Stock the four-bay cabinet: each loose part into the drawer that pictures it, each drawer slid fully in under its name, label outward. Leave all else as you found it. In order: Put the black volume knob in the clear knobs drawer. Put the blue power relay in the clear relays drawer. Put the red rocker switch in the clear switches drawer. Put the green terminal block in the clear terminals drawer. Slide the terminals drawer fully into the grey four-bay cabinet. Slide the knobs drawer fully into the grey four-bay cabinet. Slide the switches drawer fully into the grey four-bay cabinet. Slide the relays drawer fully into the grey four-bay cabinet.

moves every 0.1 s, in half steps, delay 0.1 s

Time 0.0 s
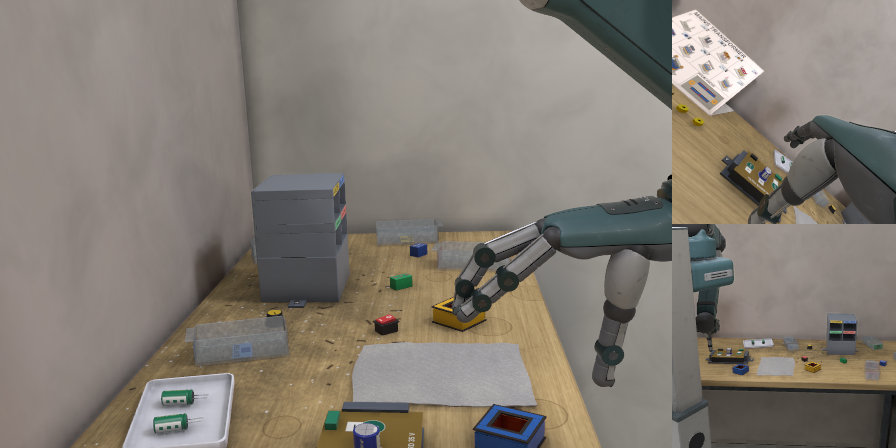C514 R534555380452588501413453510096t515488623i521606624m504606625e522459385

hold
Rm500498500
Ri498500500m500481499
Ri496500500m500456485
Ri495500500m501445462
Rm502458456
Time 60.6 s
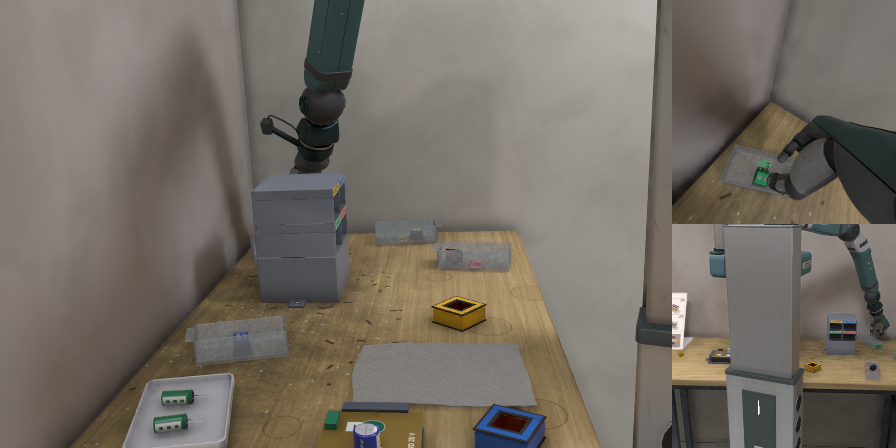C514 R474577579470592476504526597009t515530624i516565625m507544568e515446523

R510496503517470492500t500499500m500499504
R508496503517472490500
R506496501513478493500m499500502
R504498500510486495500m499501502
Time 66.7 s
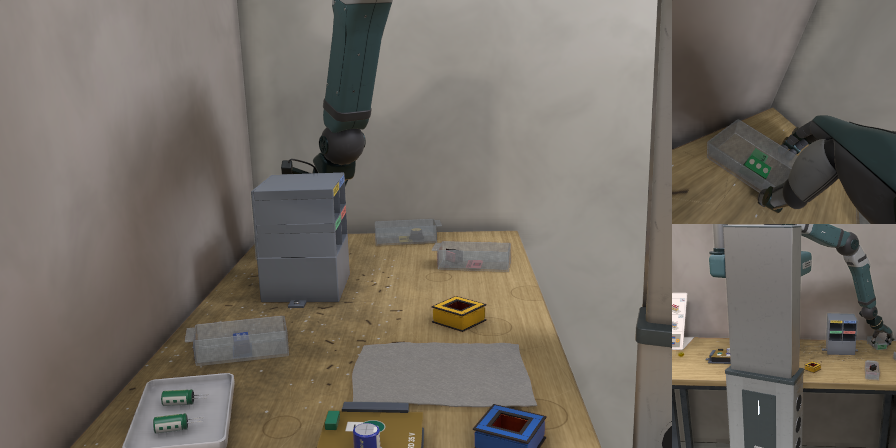C514 R478587585473596496487500599053t515509624i521577625m504578625e518458523

R539460488500508502500t500507500i500494500m500497500
R565464482500514504500
R584470476500518504500
R596474471498520504500
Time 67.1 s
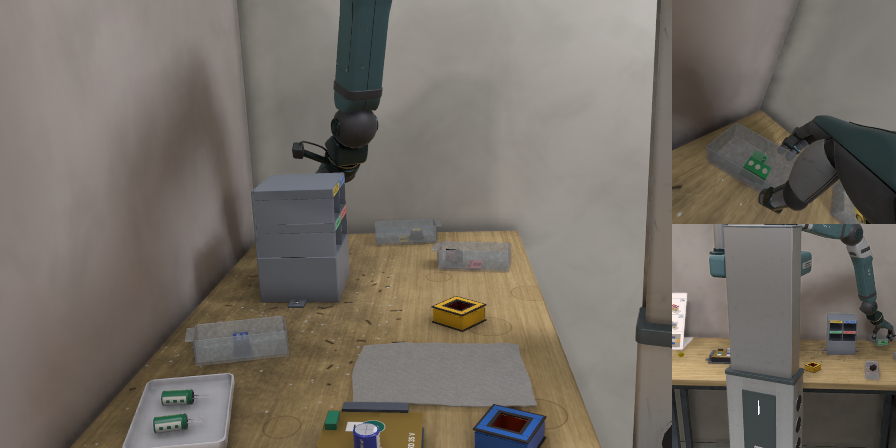C514 R489579582471596499494499600053t515509624i521576626m504577625e523446527

R599474467498522504500
R599476461501522506500
R596480453501522506500
R591484444501522506500
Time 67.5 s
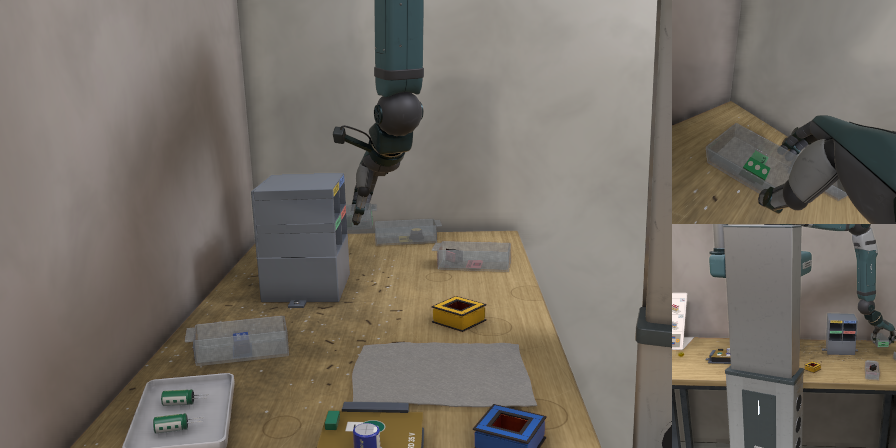C514 R510574574467594504511499599052t515509624i521576626m504577625e533437531

R587486436501522506500
R580492427501522506500
R573496419501520506500
R564498412501520506500
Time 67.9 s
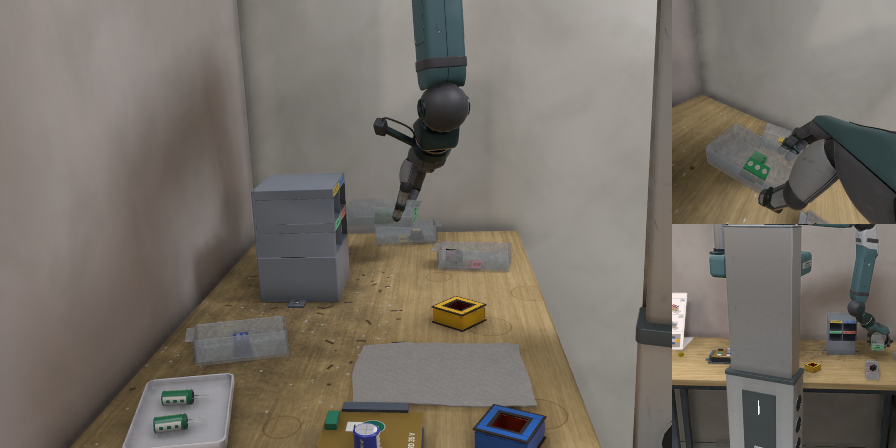C514 R528571560464593511527499596052t515509624i521576626m504577625e542436533

R556500407501518506500
R535502400503514506500
R513502398503506506500
R483502401500494504500
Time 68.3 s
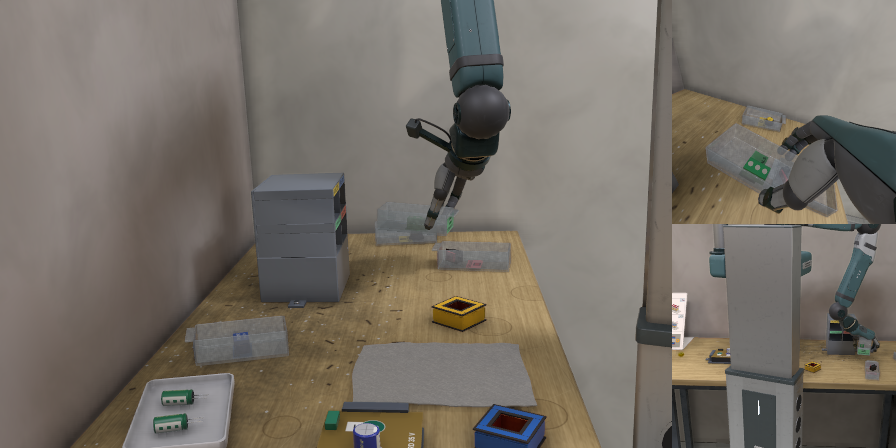C514 R538571539461591516538500593052t515509624i521576626m504577625e546443534

R458502409500484504500
R445502427500478502500
R443500445500476502500
R455500466500482502500
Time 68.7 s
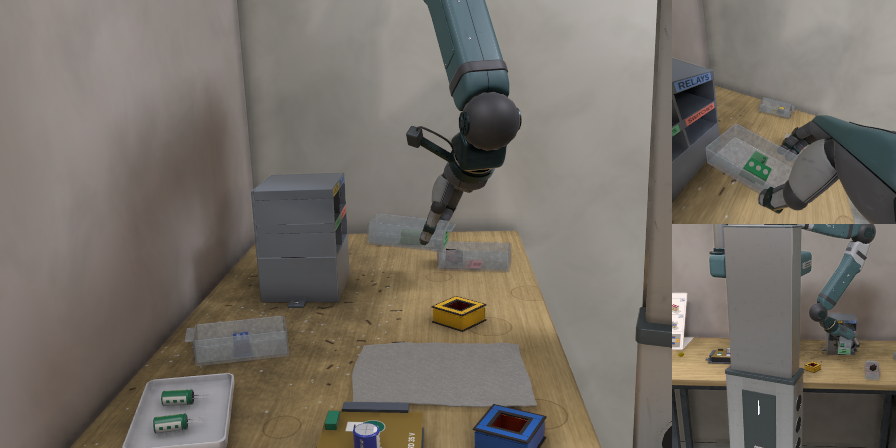C514 R529571521458590512526500596052t515509624i521576626m504577625e533450531

R472500478500488502500
R485500489
hold
hold
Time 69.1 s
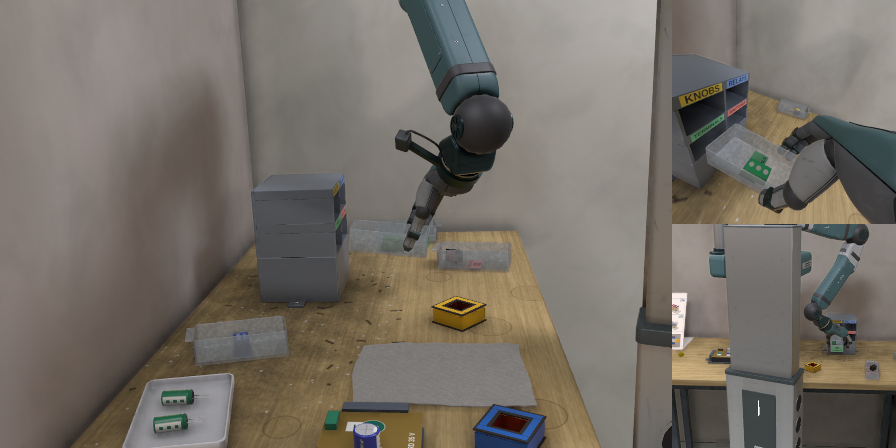C514 R524571517456589509519500598052t515509624i521576626m504577625e528451529

hold
R492500505498498500500
R487500507
R485502507498496502500
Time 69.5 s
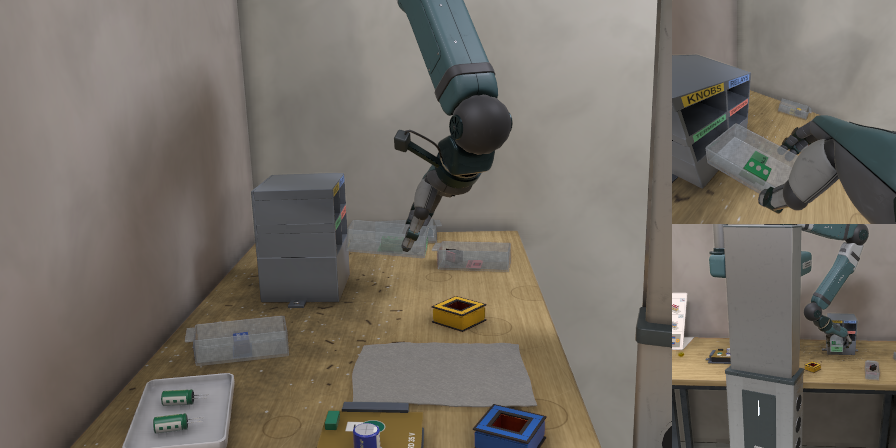C514 R523571517456589508518500598052t515509624i521576626m504577625e527450529

R484506505500496500500
R484508505500496500500t501508500
R484508505500496500500
R484504505500496500500
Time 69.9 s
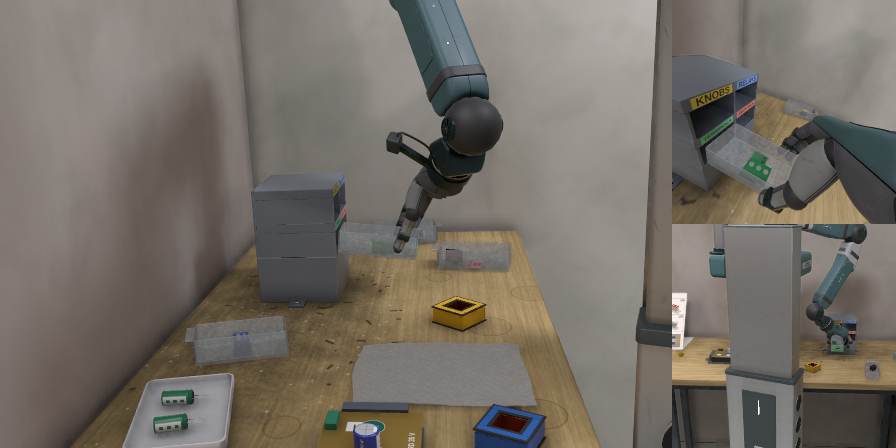C514 R519572519455589506516501599052t515509624i521576626m504577625e524450528

R488498503500496500500
R492498503
hold
hold
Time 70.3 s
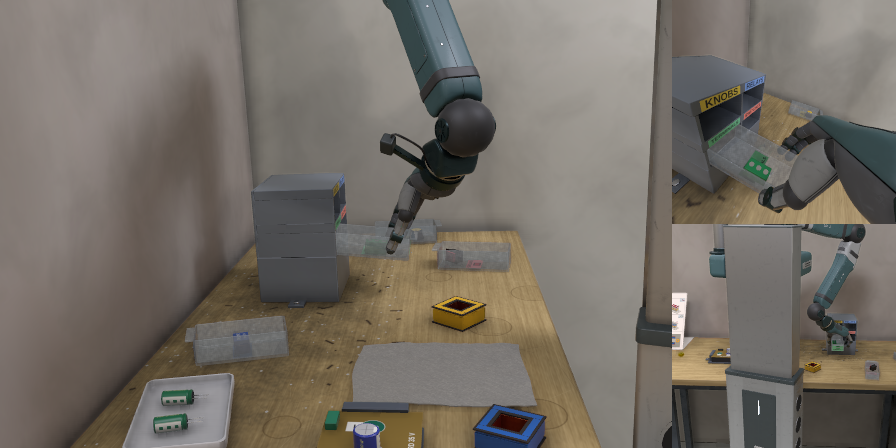C514 R517572520455589505513501599052t515509624i521576626m504577625e523449527

hold
R496494498500502504500
R488490497503502508500
R478490500503502512500
R472492503501502512500
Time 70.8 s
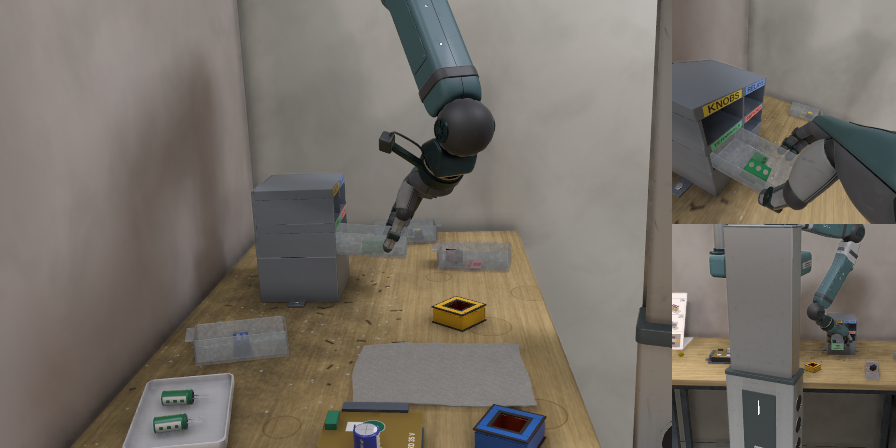C514 R515571519452587507514500599052t515509624i521576626m504577625e521450526

R468494503501500514500
R466496503503500514500
R470498503503500512500
R478500502501500508500t501506500i500496499m500499500
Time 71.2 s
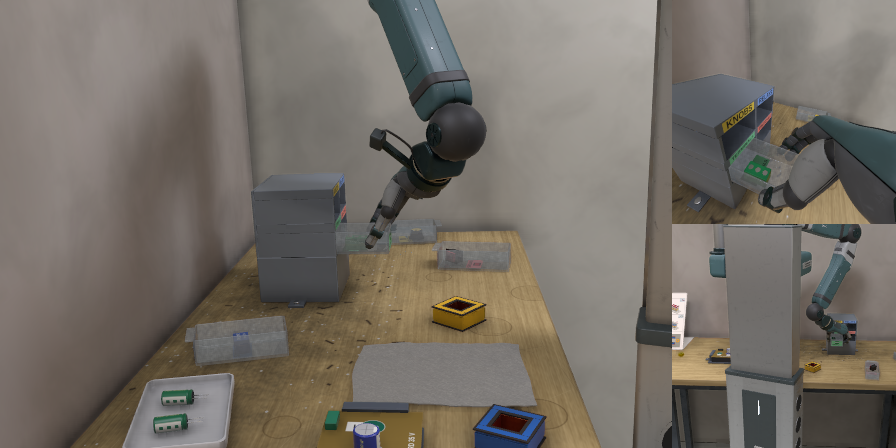C514 R508570520444582508515500599052t515509624i521576626m504577625e516451523

R488500501t500502500i500499500
R496500500500500502500t500499500i500501500m500501500
Rt500497500i500503500m500503500
Rt500495500i500505500m500505500
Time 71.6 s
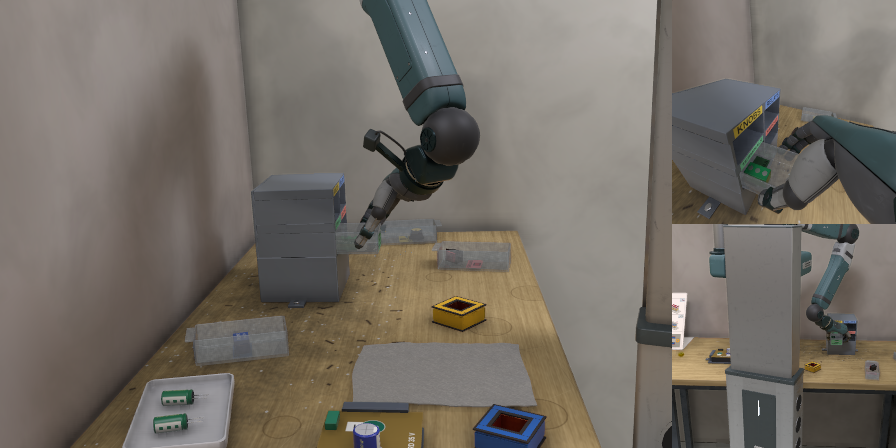C514 R506570521442581508515500599055t515508624i521577626m504578625e515451523

Rt500494500i500511499m500510500
Rt500499500i500508499m500507500
Rt500502500
hold
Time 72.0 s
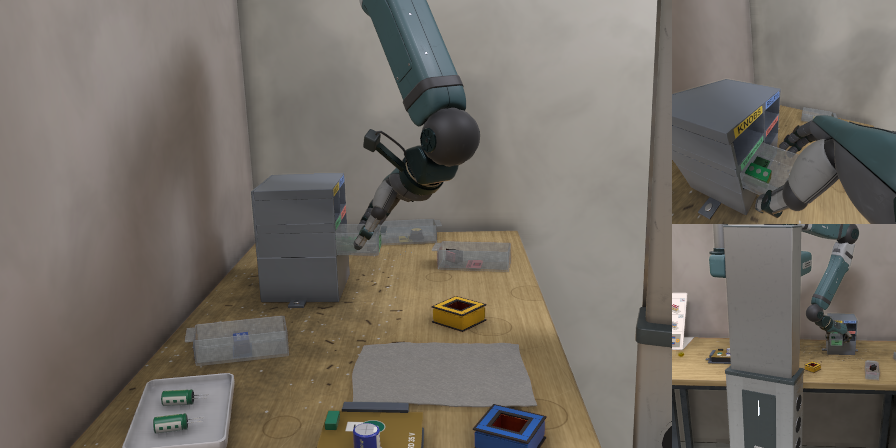C514 R506570521442581509515500599068t515504624i521587625m504586625e515451523

Rt500502500
R502500500
R512500499500504500500t500501500
R524502496500506500500
R540504494500512500500
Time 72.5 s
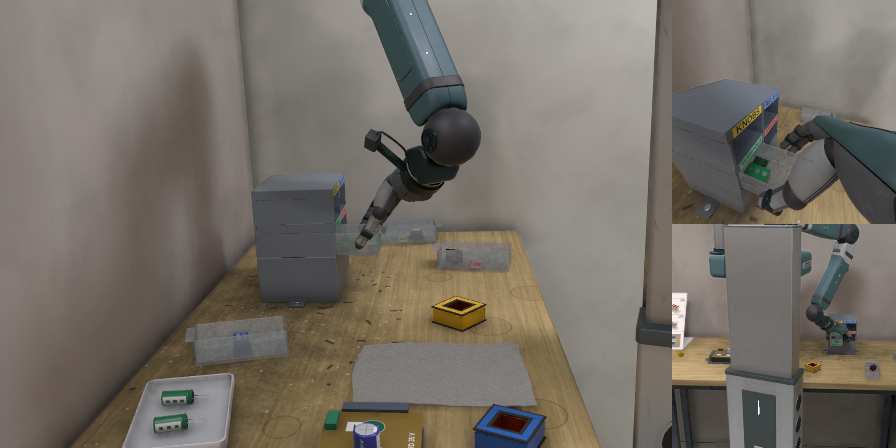C514 R508570520442581509517500599066t515506624i521587625m504587625e517452524

R549506490500514500500
R538508480
R520508472
R501510462500494500500
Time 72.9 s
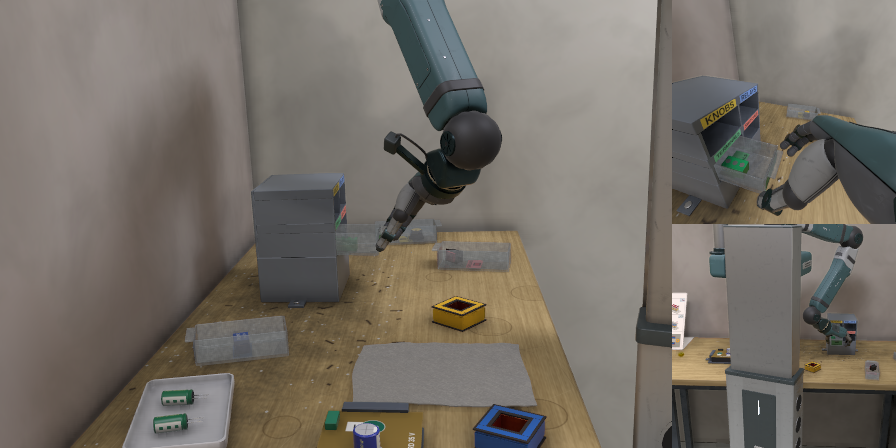C514 R516571517443581513523500597066t515506624i521587625m504587625e522457525

R488510457500488500500
R476506474500486500500
R463502493500486500500
R454500504500486500500
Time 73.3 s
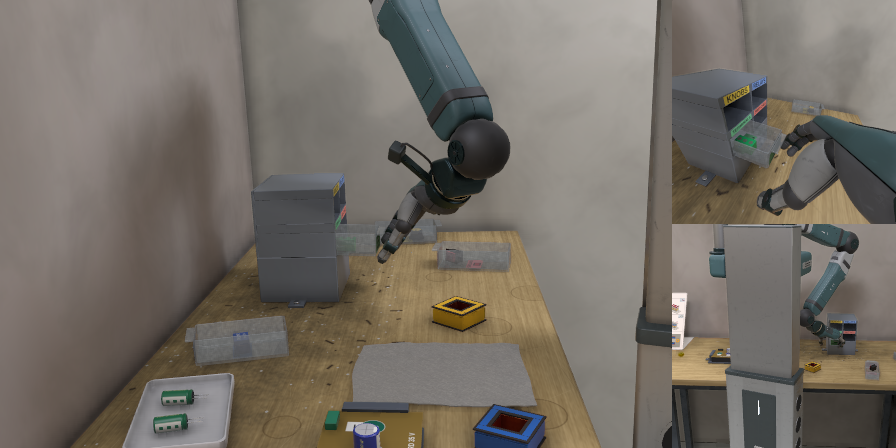C514 R512573511442581509516500599066t515506624i521587625m504587625e515460521

R452500506500486500500i500499500
R457500508500488500500
R463500507500490500500
R470500505
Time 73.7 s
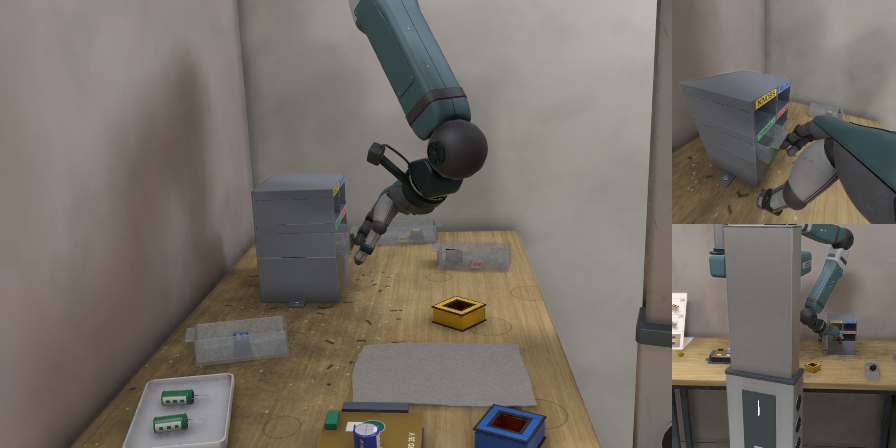C514 R503573512442581504506500600065t515506624i521587625m504587625e509456518

R478498504500496500500
R488498501500498500500
R496500500
hold
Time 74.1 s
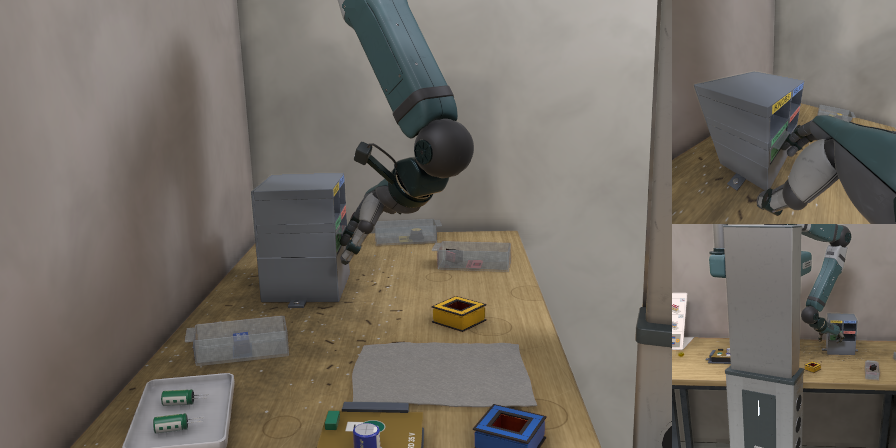C514 R499573512441581502503500600065t515506624i520587625m504587625e507455517

Ri501500501
R500500498
R508500497500502500500i502501501
R520502498500504500500t500499500i502502500m500501500
R531502513502508496500i500501500
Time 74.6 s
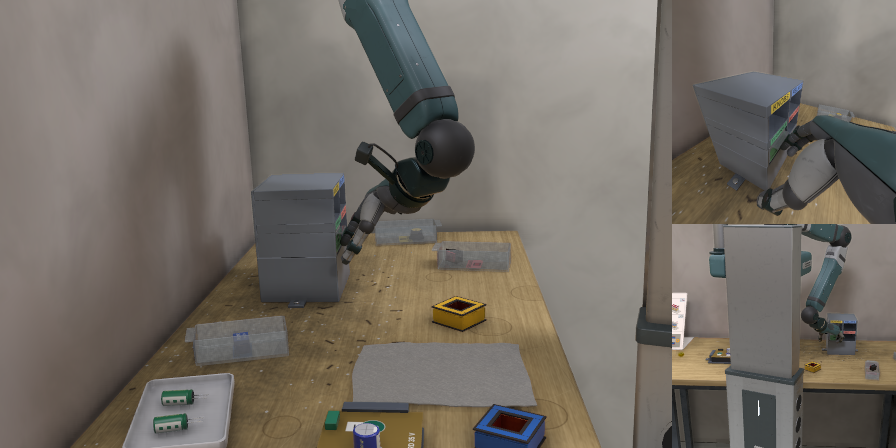C514 R501573512441581502505500600065t515506624i521587626m504587625e508456518

R539500535501510492500
R538502565501512488500m500501500
R536504587503510484500
R535502601502508480500
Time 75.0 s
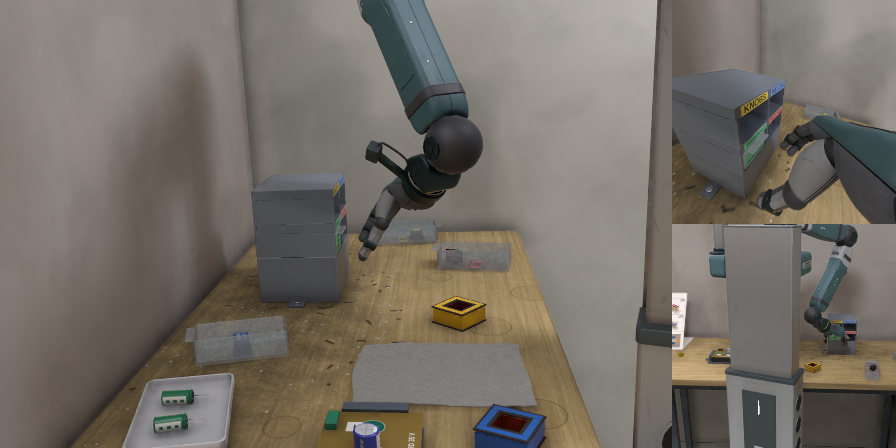C514 R508574522447585508512499599067t515506624i521588626m504588625e519451525

R537502603500506480500
R539502603498504480500
R540502605498500480500
R540502605498498480500
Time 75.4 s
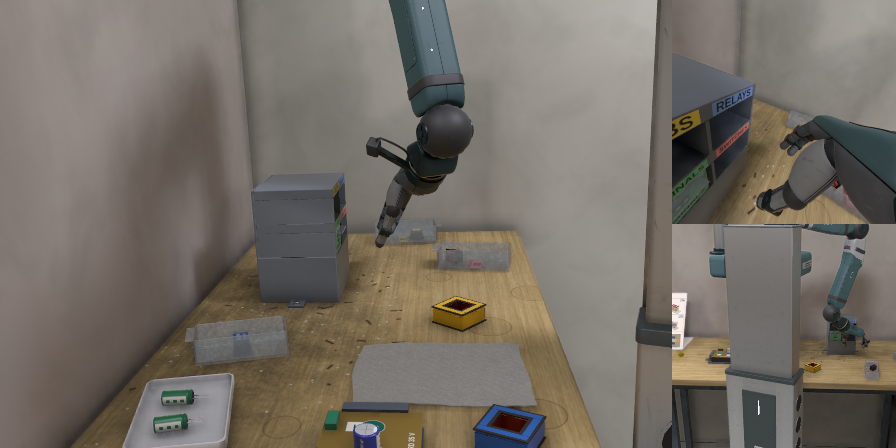C514 R517575545461591509515497599067t515506624i521588626m504588625e531442531

R540502605498498480500
R540502605496496480500
R540502605496494482500
R539504603496492482500
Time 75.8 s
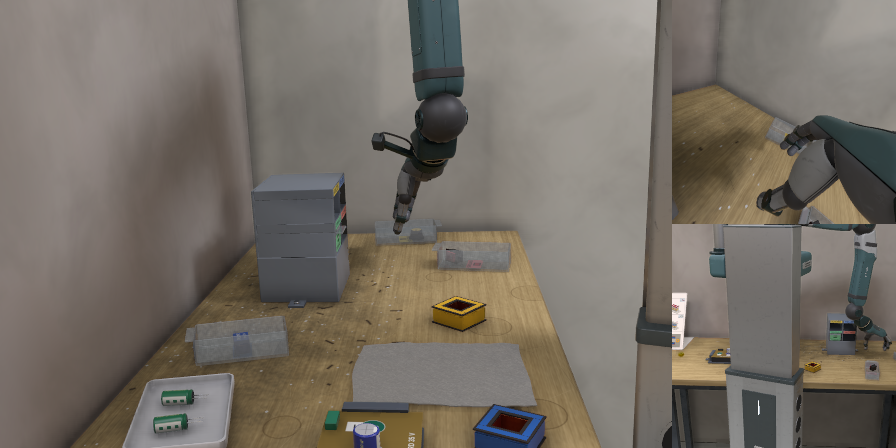C514 R525576567474596506512497599067t515506624i521588626m504588625e540439533

R539504601496492482500
R536502593497492484500
R531500582497492486500
R523500558497494490500
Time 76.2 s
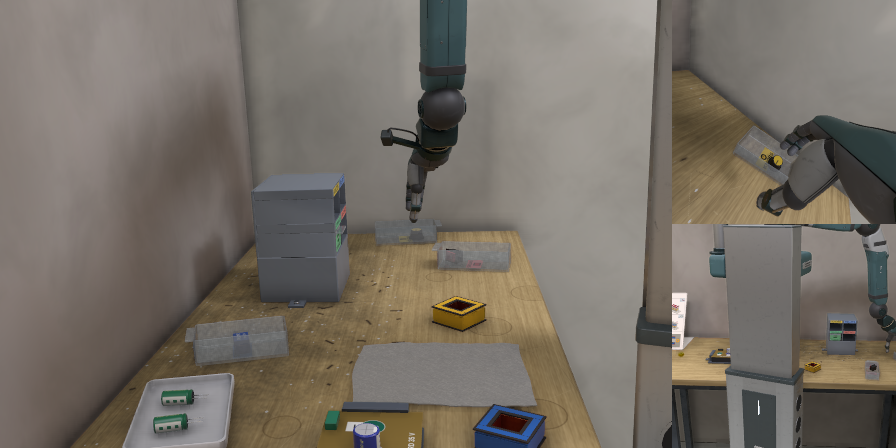C514 R533577588486599501506499600067t515506624i521588626m504588625e546441534

R515500535
R507500515500498498500
hold
hold
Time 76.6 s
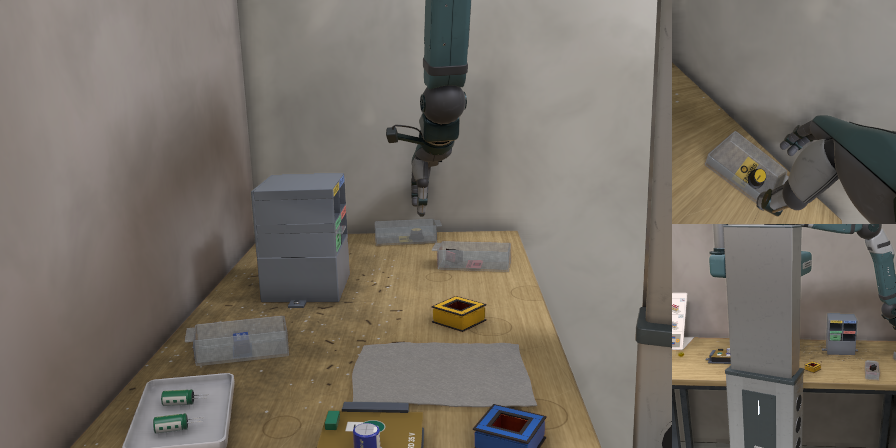C514 R536577595489599500503501600067t515506624i521588626m504588625e547443534

hold
R500508500
R500516500
R500526500
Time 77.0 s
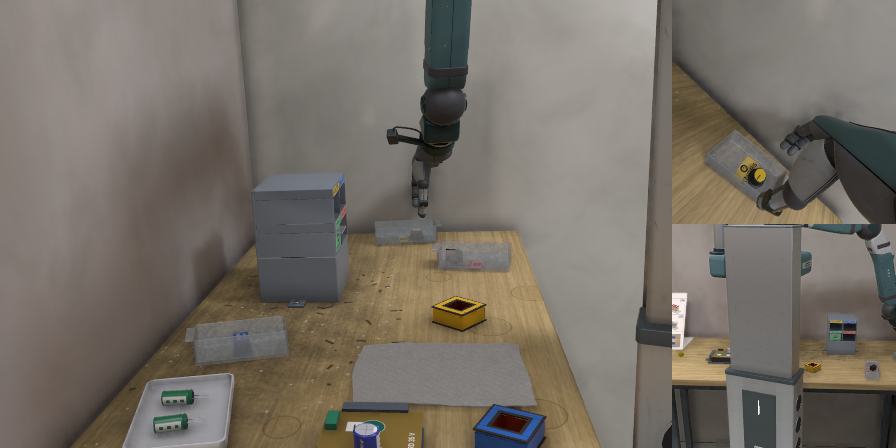C514 R536578595489599500503500600067t515506624i521588626m504588625e547444534

R500532500
R500534500
R500534500t500505500i500497500m500495500
R500528500
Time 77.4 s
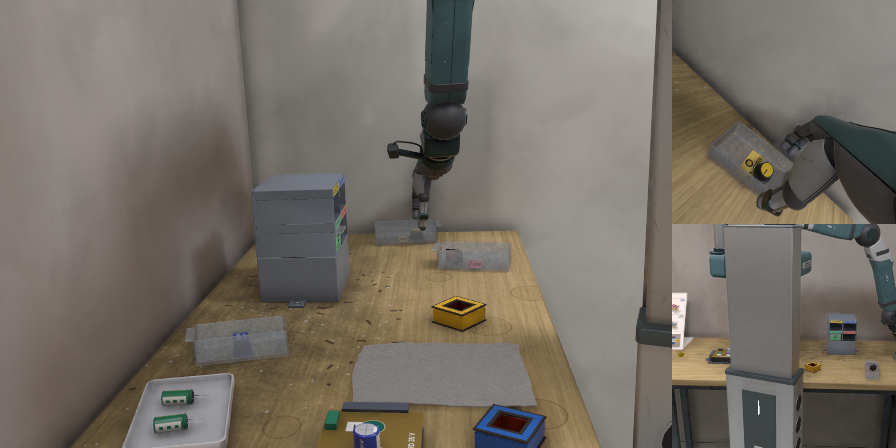C514 R536586595489599500503500600066t515506624i521587626m504587625e548452533

R500520500i500497500m500495500
R502510500502500500500t500504500i500497500m500495500
Rt500504500i500497500m500495500
Rt500504500i500496500m500495500
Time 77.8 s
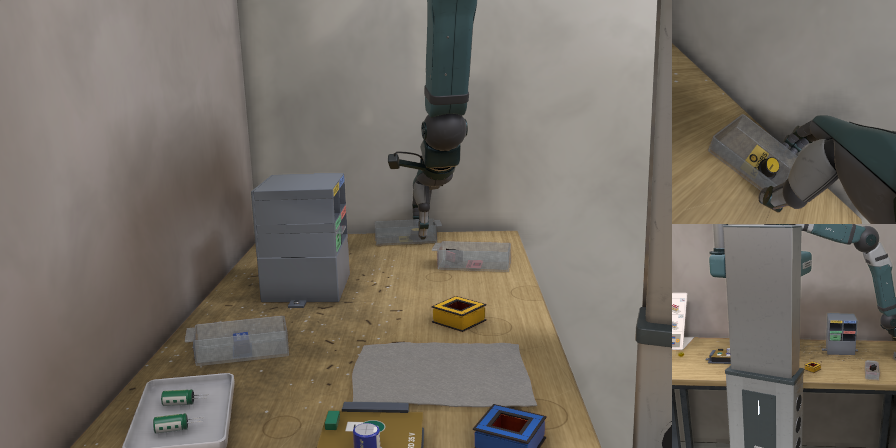C514 R536588595489599501503500600056t515511625i521583626m504581625e548455533

Rt500499500i500496500m500501500
R500500498i500496500m500501500
R500500496500504504500i500495500
R499500492499510508500t500502500i500499500m500499500
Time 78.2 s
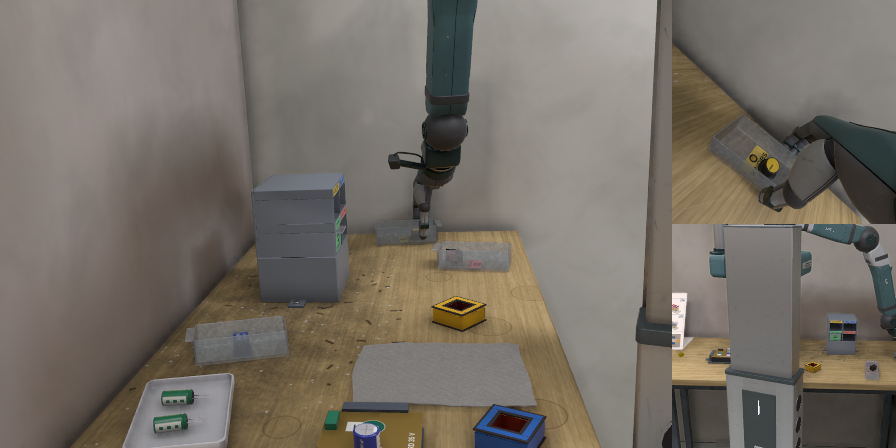C514 R536588594489599501505500600055t515510625i521579626m504581625e548455533

R499500486499514512500t500504500
R500502482501518514500t500505500m500498500
R500502480503520516500
R500500480503520516500t500503500i500498500
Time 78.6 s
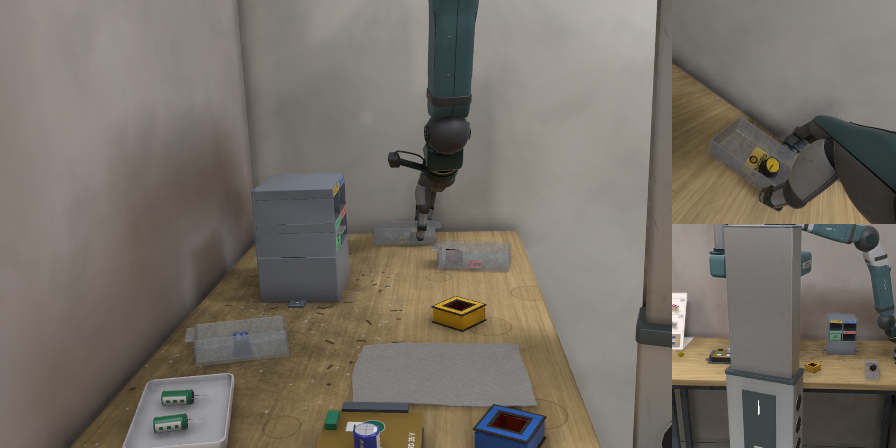C514 R535588591479598504517500598054t515512625i521580626m504580625e548454533

R501500484503516514500
R499502490501510510500
R499504494500506504500
hold
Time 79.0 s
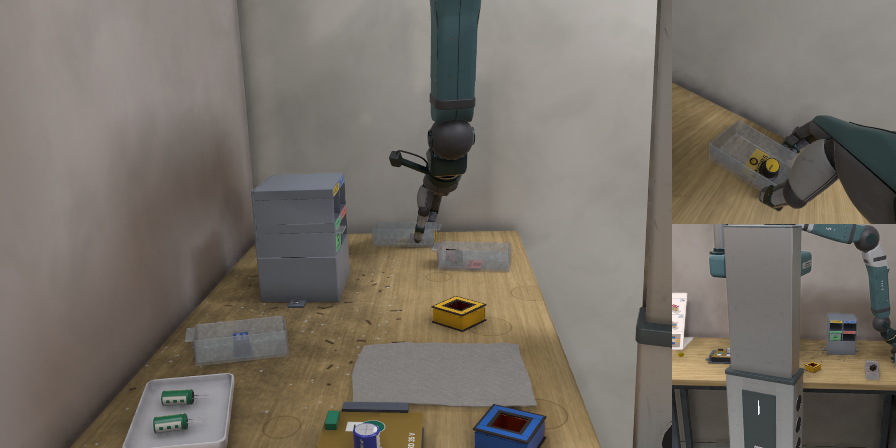C514 R535589589472596508526500597054t515512625i521580626m504580625e548454533

hold
R498490498500500500500t500504500i500497500m500498500
R497476494t501506499i500496499
R496462480500500502500t501507499m500497499
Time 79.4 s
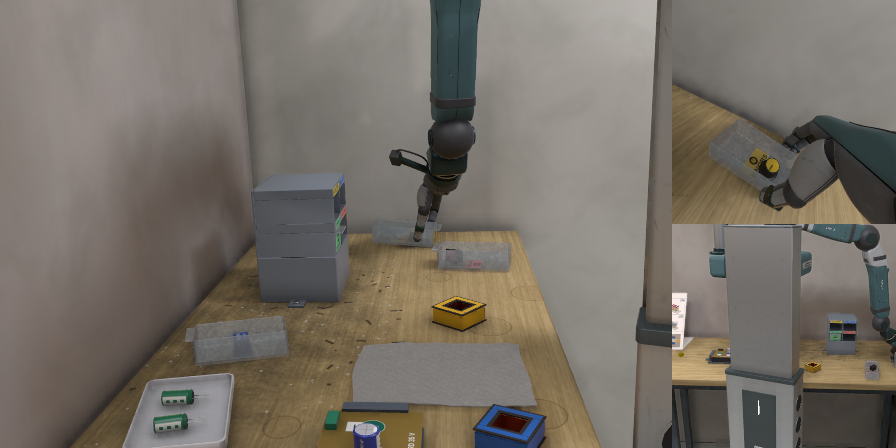C514 R535586588472596508526500597053t515512625i521580626m504580625e548452533

R494456460t501508499i500495499
R490460433502500504500t500507500
R484466411503502506500m500497500
R481466399501502508500
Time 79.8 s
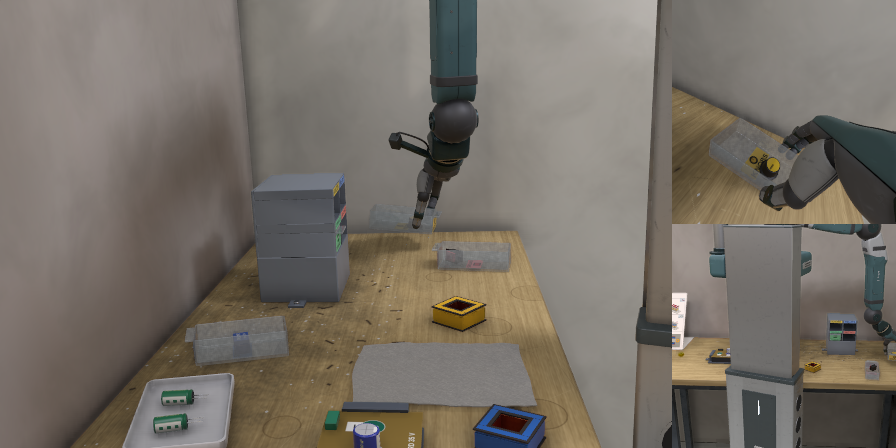C514 R533577575469595509527499596053t515512624i521579625m504580625e546441534

R481466397501500506500
R483466397503498506500
R481466395503498508500
R481468395501498508500
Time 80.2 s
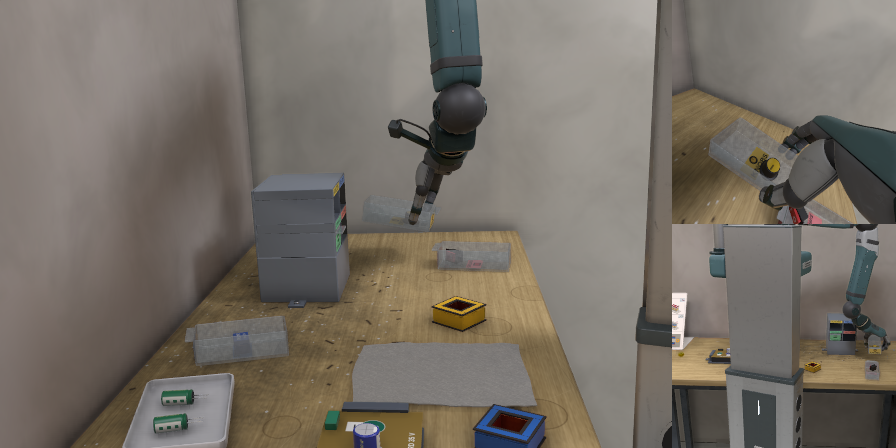C514 R530570553465593511527499596052t515512625i521579625m504580625e541435533

R481468395501496508500
R481468397501496508500
R481468399501494508500
R481470405501492506500
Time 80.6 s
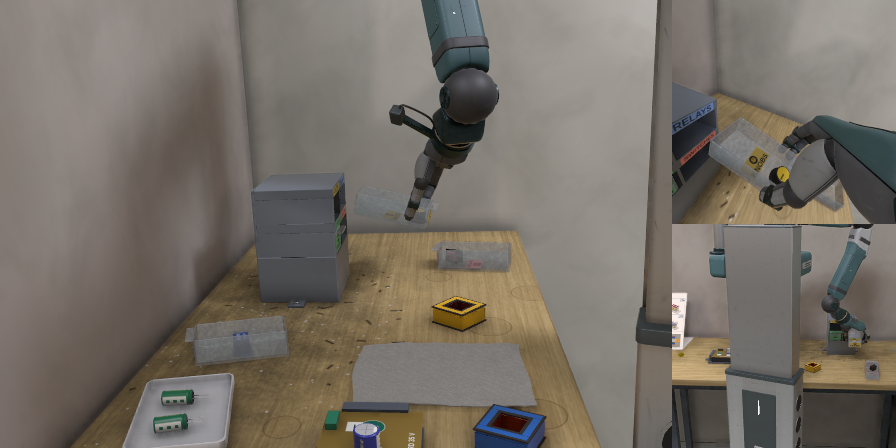C514 R526562531459591511524499597052t515512625i521579625m504580625e534436532

R485474417501492506500
R488482439501494506500
R491490463
R494496482498498502500
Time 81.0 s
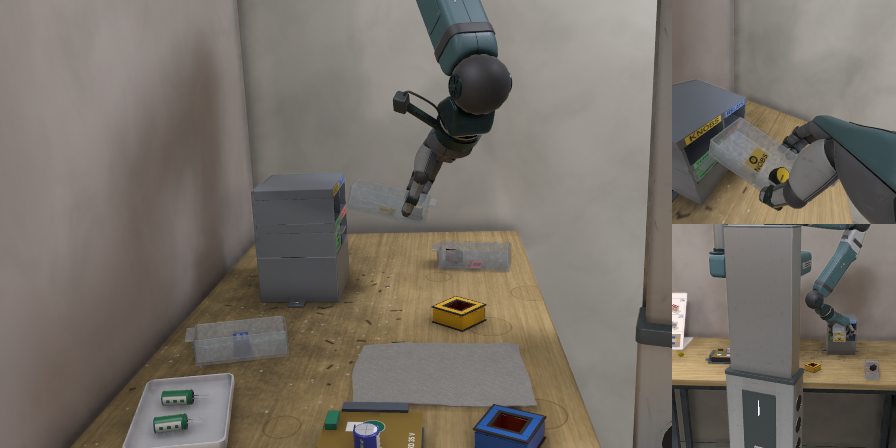C514 R524558517456589509520499598052t515512625i521579625m504580625e528439530

hold
hold
hold
R492510503500496500500
R486520505500494500500
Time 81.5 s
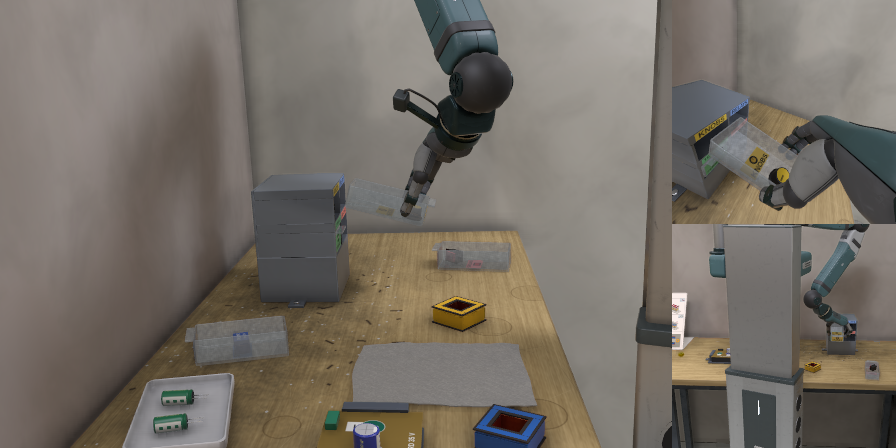C514 R523558516456589508519500598052t515512625i521579625m504580625e527439529

R483522508500494500500
R479516510500494500500
R477512510500494500500
R479508508500494500500
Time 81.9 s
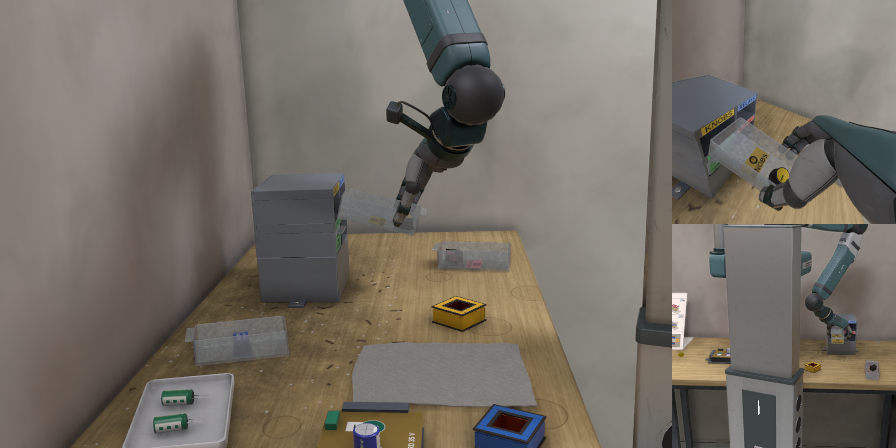C514 R519562518456589507514500599052t515512625i521579625m504580625e523441528

R484494501500498504500
R492480499501502508500
R496482498501504506500
hold
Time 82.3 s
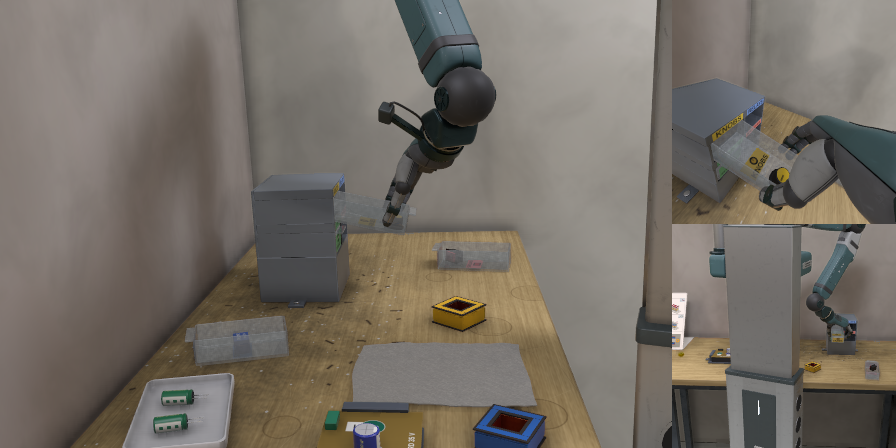C514 R516560519453588507514500599052t515512625i521579625m504579625e522439527

hold
hold
R494494501500500502500
R488488501503500506500
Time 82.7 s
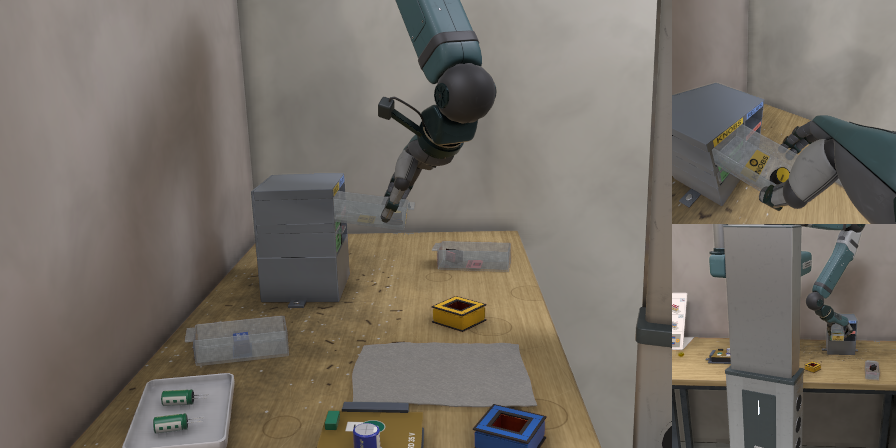C514 R516560519452588507514500599052t515512625i521579625m504579625e521439527

R480486502503500510500
R472488503501500512500
R468492503501500512500
R468496503501500512500
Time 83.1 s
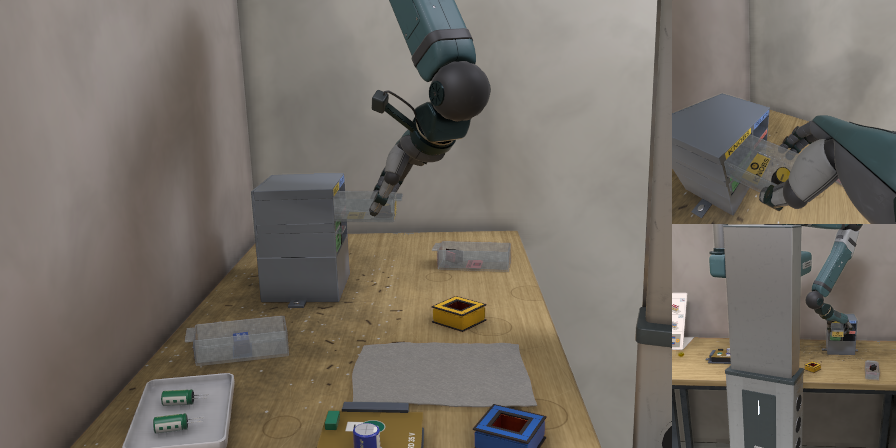C514 R510557519446584508515500599052t515511625i521579625m504579625e517438525

R472498503501500512500
R478500502501500508500t501506500i499497500m500498500
R488500501t500502500i500499500m500499500
R496500498500500502500t500499500i500501500m500501500
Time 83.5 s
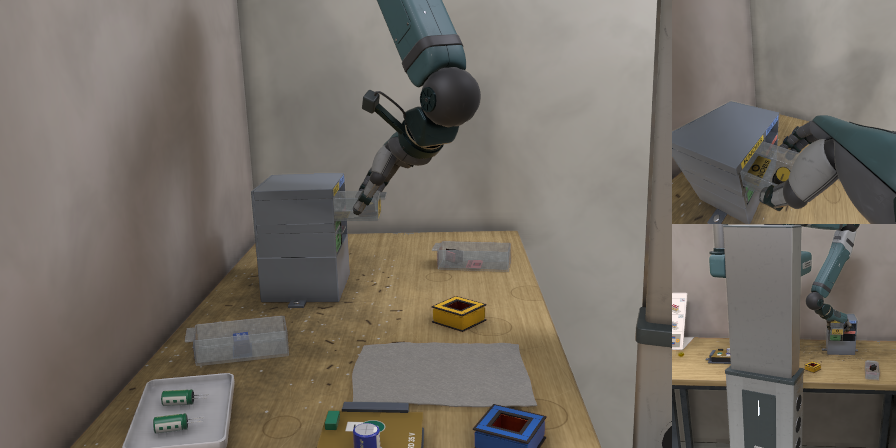C514 R506557520441581509515500599053t515511625i521579626m504579625e514439523

Rt500497500i500503500m500503500
Rt500495500i500505500m500505500
Rt500495500i500507500m500507500
Rt500498500i500505500
